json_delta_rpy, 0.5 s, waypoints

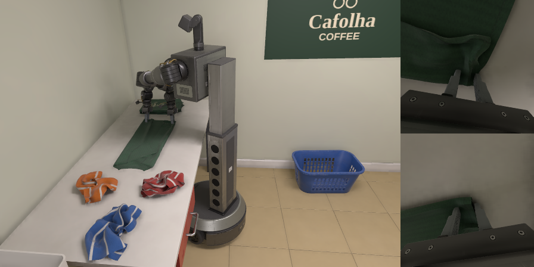R 578 11 815, 5 12 -99, 46 -88 -8, 32. L 375 -68 817, 1 -1 -100, 45 -89 1, 30. Base. Camera -942 1428 1723, 51 -72 -46, -83 -56 -4

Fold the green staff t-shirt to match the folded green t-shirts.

{"right": {"position": {"x": -3.8, "y": 8.2, "z": -3.0}, "rotation": {"roll": 0.2, "pitch": 0.1, "yaw": 0.0}, "grip": 0.17}, "left": {"position": {"x": -3.6, "y": 7.9, "z": -4.2}, "rotation": {"roll": 0.2, "pitch": 0.5, "yaw": 0.0}, "grip": 0.16}}
